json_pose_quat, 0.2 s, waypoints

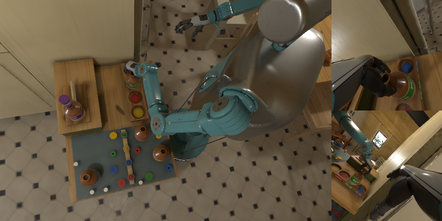R 354 -201 311, 33 34 -88, 62 63 48, 96, tips 15 -12 123, 21 106 124, 4 106 125. L 481 93 148, 0 2 -100, -99 11 0, 40, tips 16 -19 124, 24 -74 126, 6 -75 125. Base. Camera 165 535 1194, 4 -33 -94, -83 -54 15
{"right": {"position": [0.354, -0.201, 0.311], "rotation": [0.092, 0.368, 0.897, 0.228], "gripper": 0.096, "thumb": [0.015, -0.012, 0.123], "index": [0.021, 0.106, 0.124], "middle": [0.004, 0.106, 0.125]}, "left": {"position": [0.481, 0.093, 0.148], "rotation": [0.008, -0.666, 0.746, 0.006], "gripper": 0.040, "thumb": [0.016, -0.019, 0.124], "index": [0.024, -0.074, 0.126], "middle": [0.006, -0.075, 0.125]}, "base": [0.000, 0.000, 0.000]}

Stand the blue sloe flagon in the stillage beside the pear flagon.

{"left": {"position": [0.481, 0.094, 0.147], "gripper": 0.039, "thumb": [0.015, -0.019, 0.124], "middle": [0.007, -0.074, 0.125]}}
